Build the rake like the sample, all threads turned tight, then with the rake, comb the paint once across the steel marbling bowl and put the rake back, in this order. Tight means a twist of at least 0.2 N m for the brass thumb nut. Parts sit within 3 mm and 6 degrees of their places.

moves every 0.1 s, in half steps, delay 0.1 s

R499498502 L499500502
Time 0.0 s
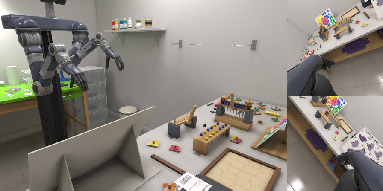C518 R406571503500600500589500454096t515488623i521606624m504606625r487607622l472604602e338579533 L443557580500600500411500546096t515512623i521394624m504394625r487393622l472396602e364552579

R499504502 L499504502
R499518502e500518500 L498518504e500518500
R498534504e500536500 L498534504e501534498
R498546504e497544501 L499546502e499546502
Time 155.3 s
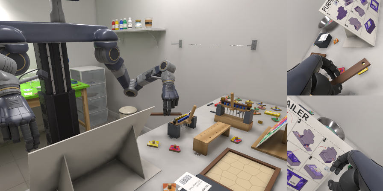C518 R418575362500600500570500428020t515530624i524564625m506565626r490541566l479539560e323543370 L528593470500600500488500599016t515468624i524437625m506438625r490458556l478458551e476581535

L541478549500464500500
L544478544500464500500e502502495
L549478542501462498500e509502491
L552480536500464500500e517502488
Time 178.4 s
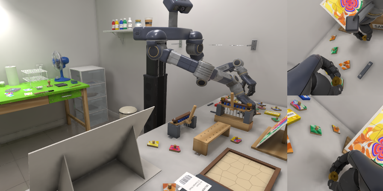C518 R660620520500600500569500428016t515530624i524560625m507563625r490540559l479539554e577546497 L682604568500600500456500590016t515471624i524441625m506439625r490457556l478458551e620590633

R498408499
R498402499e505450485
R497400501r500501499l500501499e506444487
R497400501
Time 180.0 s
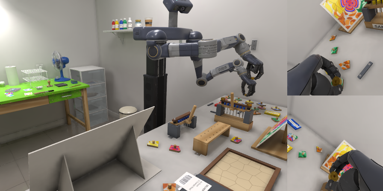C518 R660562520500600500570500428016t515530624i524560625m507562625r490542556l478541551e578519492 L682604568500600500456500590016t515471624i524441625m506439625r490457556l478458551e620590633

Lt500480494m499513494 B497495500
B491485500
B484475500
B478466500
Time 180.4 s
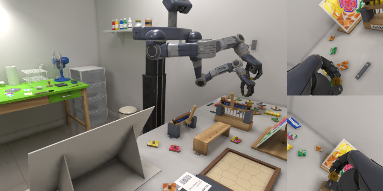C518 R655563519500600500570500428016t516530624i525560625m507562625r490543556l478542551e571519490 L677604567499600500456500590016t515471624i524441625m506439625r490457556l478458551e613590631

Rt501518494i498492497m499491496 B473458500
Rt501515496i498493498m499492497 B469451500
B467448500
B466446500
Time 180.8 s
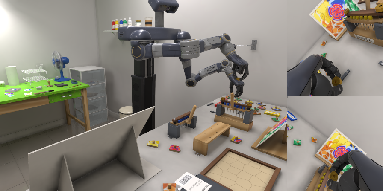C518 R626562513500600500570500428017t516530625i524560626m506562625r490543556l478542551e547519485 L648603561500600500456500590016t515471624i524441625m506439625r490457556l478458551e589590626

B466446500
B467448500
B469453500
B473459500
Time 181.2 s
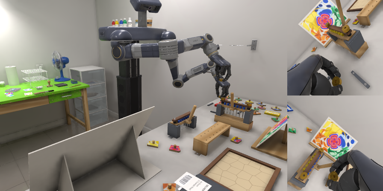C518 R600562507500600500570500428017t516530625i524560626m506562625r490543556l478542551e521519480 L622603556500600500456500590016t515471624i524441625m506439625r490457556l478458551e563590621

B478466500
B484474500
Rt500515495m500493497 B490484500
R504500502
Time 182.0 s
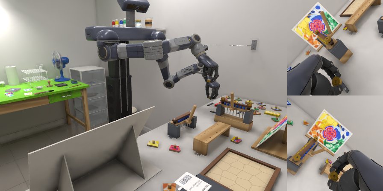C518 R591562506499600500569501428017t516530624i524560626m506563625r490543556l478542551e508519478 L612604554499600500456500590016t515471624i524441625m506439625r490457556l478458551e550590619

hold
hold
hold
L500500500
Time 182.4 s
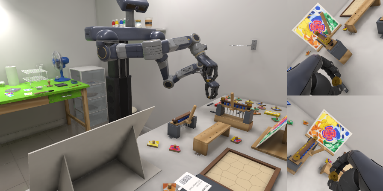C518 R589562505500600500569500428017t516530624i524560626m506563625r490543556l478542551e507519478 L611603553500600500456500590016t515471624i524441625m506439625r490457556l478458551e549590618

hold
R492500499
R478506490500496500500
R463514479500492500500
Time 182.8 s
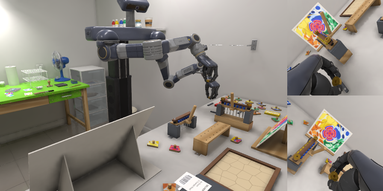C518 R587563504499600500571500430017t516530624i524560626m506563625r490543556l478542551e506519476 L612604554500600500456500590016t515471624i524441625m506439625r490457556l478458551e549590618

R447522467500490500500
R432530461500486500500e437520434
R421534456501484498500e424520430
R416536453500482500500e415520435
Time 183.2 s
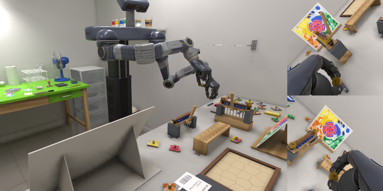C518 R573570495500600500578500437017t516530624i524560626m506563625r490543556l478542551e493523463 L612604553500600500456500590016t515471624i524441625m506439625r490457556l478458551e549590618

R417538451500482500500e408524441
R418538452502482501500t500516495i498492497m500492497e404530450
R418538452502482501500e398528458 L497498501
R418536452500482500500e389520463
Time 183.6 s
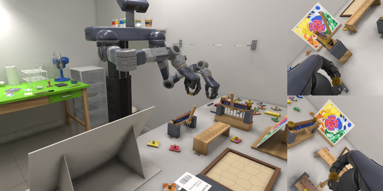C518 R555579485500600500586500449017t515530624i523560625m506563626r490543556l478542551e472529451 L612603553500600500456500590016t515471624i524441625m506439625r490457556l478458551e549590618

R416540453500484500500
R421542456500484500500t501515496i499493498
R437550465500486500500
R452558474499490502500e431528502
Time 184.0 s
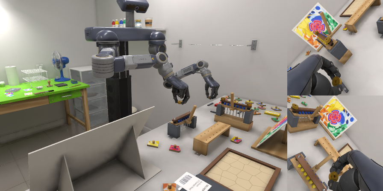C518 R541588476501600500591500458017t515530624i523560625m506563626r490543556l478542551e448535447 L611603553500600500456500590016t515471624i524441625m506439625r490457556l478458551e550590619

R473554486e465522504
R491544496e488520503
R498524499500500500500e495514502
Re500500500
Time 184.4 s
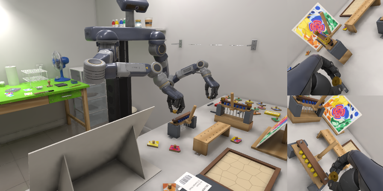C518 R538597474500600500592500460017t515530624i524560625m506563626r490543556l478542551e443539448 L612604553500600500456500590016t515471624i524441625m506439625r490457556l478458551e549590618

hold
hold
R498508504
R500520504
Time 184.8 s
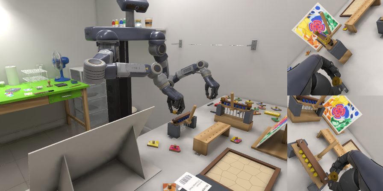C518 R538598474500600500592500460017t515530624i524560625m506563626r490543556l478542551e444539448 L611603553500600500456500590016t515471624i524441625m506439625r490457556l478458551e549590618

R500522504
R500518504
R499514502t502515496
R497510501
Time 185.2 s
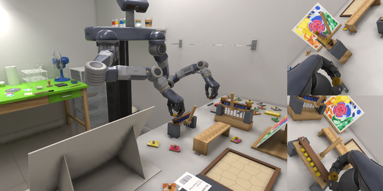C518 R539602475500600500592500460017t515530624i524560625m506563626r490543556l478542551e444543449 L611604553500600500456500590016t515471624i524441625m506439625r490457556l478458551e549590618

R497508501
R497508501
hold
hold
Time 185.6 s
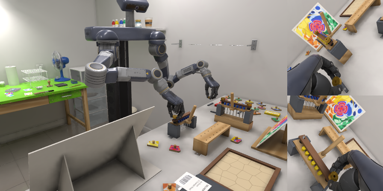C518 R538604475500600500592500460017t515530624i524560626m506563626r490543556l478542551e444544449 L611603553500600500456500590016t515471624i524441625m506439625r490457556l478458551e549590618

hold
R499500502
R499504502
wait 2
R497500501500494500500t502512497i499494498m500494498 L486496487500496500500
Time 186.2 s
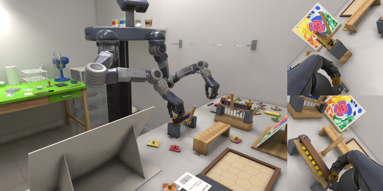C518 R538604475500600500592500460017t515529624i524560626m506562625r490543556l478542551e444544449 L611603553500600500456500590016t515471624i524441625m506439625r490457556l478458551e549590618

R497500501500482500500t501504499i500498499m500498499 L473492472500490500500
R497502501500458500500t500499500i500501500m500501500e486460492 L463490461500486500500
R497502503500436500500t499498500i500502500m500502500 L457490454500486500500
R496500500500430500500t499497500i500503500m500503500 L455490453500486500500
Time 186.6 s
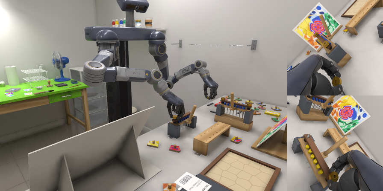C518 R538605475499600500599501488020t516528625i524562626m506564626r490543556l478542551e442536448 L604602545500600500448500585016t515471624i524441625m506439625r490457556l478458551e547592614

R496498498500436500500t499496500i500504500m500504500 L459490455500486500500
R498498499501440498500t500495500i500508500m500506500r500498504l501498502 L460490458500486500500
R500498500501442498500t500498500m500504500r500499504l500499503 L460492458500486500500t500481494m500514493
R499496502500434500500i500504500r500498507l501498506e502572510 L456490452500484500500e514500480
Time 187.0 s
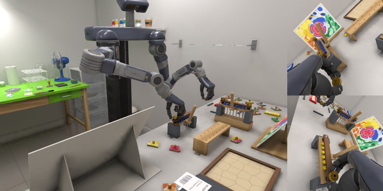C518 R538605475500600500594500534032t515523625i524570626m506570626r490541559l478540553e442531447 L596600536500600500439500579016t515471624i524441625m506439625r490457556l478458551e547593610

R498496504500424500500e515598516 L449488444500482500500e522496475
R497500503503416499500i500499500r500500504l500500502 L444486440500480500500e531494466
R497500501500406500500r500500502l500500502 L438486433500478500500e540490455
R499498502498400499500r500500502 L434486428498476499500e550484439
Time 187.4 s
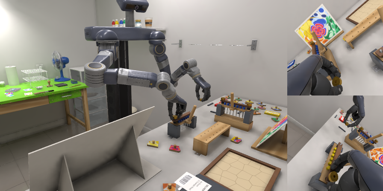C518 R538604475500600500557500582032t515524625i524570626m506570626r490541564l478540557e450544449 L584597522500600501428499569016t515472625i524442625m507439625r490457556l478458551e553592602

R498498504500398500500r500500502l501499502 L434486426498474499500e550478424
R498498504500398500500 L434486428500474500500e544474412
R497498501498398499500r500500501e607476524 L436484432499478502500e531470407
R497498501500414500500l500500501 L445492442499482502500e517476420
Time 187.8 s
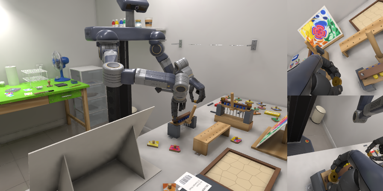C518 R538604475500600500494500600031t515524625i524570626m506570626r490541566l479539559e471541453 L572595508500600501417500556016t515472625i524442625m507439625r490457556l478458551e562587584

R497498501500452500500 L461508460500488500500
L479518479498494499500
R497498501 L490512493
hold
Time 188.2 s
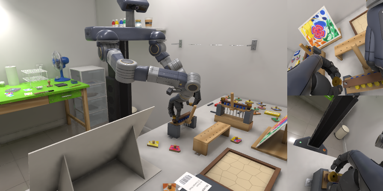C518 R538604475500600501464499593031t515524625i524570626m506570626r490540566l478539560e477540455 L565597500500600500413500549016t515472625i524442625m507439625r490457556l478458551e562586578

hold
R499500502 L501498503500498500500
L499498502
L499498502500500500500
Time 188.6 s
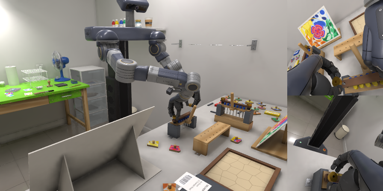C518 R538604475500600500464500593031t515524625i524570626m506570626r490540566l478539560e477540455 L565597500500600500413500549016t515472625i524442625m507439625r490457556l478458551e562586578

hold
hold
R498500504
L497500501
hold
Lt501480494
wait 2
L499506502
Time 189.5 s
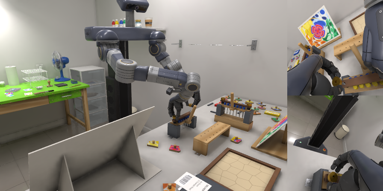C518 R538604475500600500464500593031t515524625i524570626m506570626r490540566l478539560e477540455 L565597500500600500413500549016t515472625i524442625m507439625r490457556l478458551e562586578

L500516500
L502522501
L502520501
L499516502
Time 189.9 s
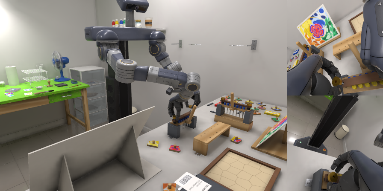C518 R538604475500600500464500593031t515524625i524570626m506570626r490540566l478539560e477540455 L565601500500600500413500549016t515472625i524442625m507439625r490457556l478458551e560587580

L497510501
L499508502
L499508502
hold
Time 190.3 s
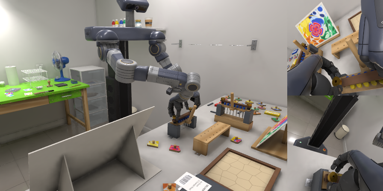C518 R538604475500600500464500593031t515524625i524570626m506570626r490540566l478539560e477540455 L565604500500600500413500549016t515472625i524442625m507439625r490457556l478458551e559588581

hold
Lt502480494
hold
hold
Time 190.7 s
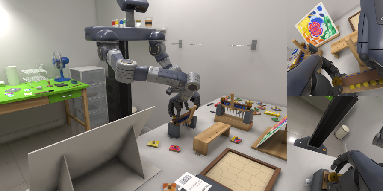C518 R538604475500600500464500593031t515524625i524570626m506570626r490540566l478539560e477540455 L565604500500600500413500549016t515472625i524442625m507439625r490457556l478458551e559588581

hold
hold
hold
L501500503
hold
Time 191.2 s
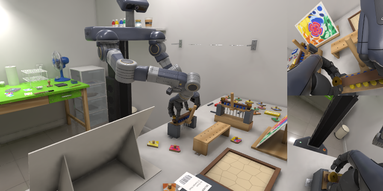C518 R538604475500600500464500593031t515524625i524570626m506570626r490540566l478539560e477540455 L565604500500600500413500549016t516472625i524442625m507440625r490457556l478458551e559588581

L499498502
hold
L499500502
L499502502
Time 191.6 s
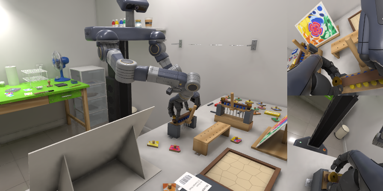C518 R538604475500600500464500593031t515524625i524570626m506570626r490540566l478539560e477540455 L566604500500600500413500549016t516472625i524442625m507440624r490457556l478458551e559588581

L499504502
hold
hold
Rt500506500i500494500m500494500 L499500502502548501500t500481495i499506498m498513494e508502536
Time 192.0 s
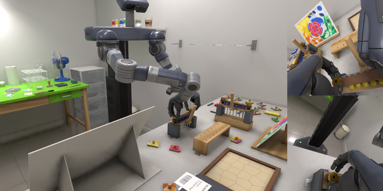C518 R538604475500600500464500593031t515524625i524570626m506570626r490540566l478539560e477540455 L566604500500600500415500553016t516472625i524442625m507440624r490457556l478458551e558589582

R499500502500508500500 L498502504502596501500t500482495i499505498m498512494
R499500502499548502500i500494500m500494500e459504484 L498500504500616500500t499483495m499511495e520496573
R499500502499592502500t500499500i500493500m500494500 L498500504498618499500t498484495m500510495
R497500501500612500500t500499500i500494500m500494500e387518473 L498500504498616499500t497485496m500509496
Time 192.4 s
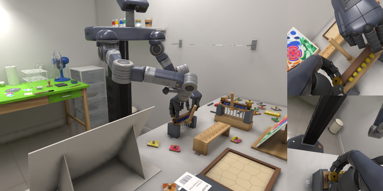C518 R538605475499600500498500600021t515527625i524563626m506564626r490540566l478539560e468541452 L565605500500600501473499596016t517472625i524441625m506440624r490457556l478458551e563587594

R497498501499616497500m500499499 L500500504498616499500i499505498
R498498499501610498500t501508499i499497499m500497498r500500499l500500499e396498488 L500500504499610502500
R500498500501604498500t501513497i499496498m499494497r500500497l501500497 L503500503499604502500
R500498500500590500500t501516495i499495497m499490496e442458491 L503500503497590501500
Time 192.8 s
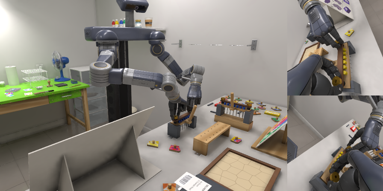C518 R538605475499600500572500570017t515529625i524559626m507565626r490540565l478539559e446541448 L565605500500600501552499586017t516471625i524440625m506439624r490457556l478458551e576577593

R498498499500574500500t501513496i499494497r500500497l501501497 L503500503497574501500
R499500497498566499500t501513497i499493498m500488496r500500497l501501497 L501500503500566500500
R498500499498562499500e495462496 L501500503500562500500t497487496
R496500500500562500500r500500497l500500498e486512502 L501500503500562500500
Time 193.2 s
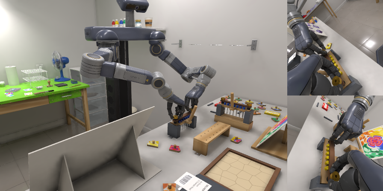C518 R538605475500600500597500525016t516531624i524558625m507565626r490540561l479540555e442531447 L565604500500600500587500549017t516471625i524440625m506439625r490457556l478458551e581569584

R496500498500564500500e482558510 L501500503500564500500
R497500497498566499500t500513496m499488495r500501497l500500498 L499500502501566498500
R497500497497572501500 L499500502501572498500
R497500497497588501500 L501500503501588498500e498448418
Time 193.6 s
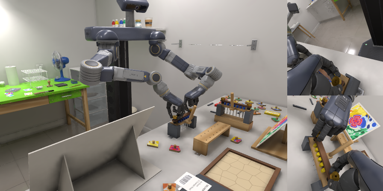C518 R538605476500600501597500477016t516531624i524558625m507565627r490541558l479540553e440544449 L565605500500600500600500501017t515471624i524440625m506439625r490457556l478458551e583562572

R497500497497602501500r500501498l500501499 L501500503500590500500
R495500496499612502500e591566528 L500500500500556500500
R493500497499606502500 L499498502500520500500
R492498499497566503500r499501499l500501499 L499500502
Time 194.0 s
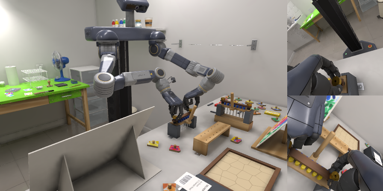C518 R539605475502600501548500413016t516531624i524558625m507564626r490542557l478541552e457558455 L565604501499600500591500459017t514471624i524441625m506438625r490457556l478458551e582555561

hold
hold
R496498500500500500500 L496498500500500500500
hold
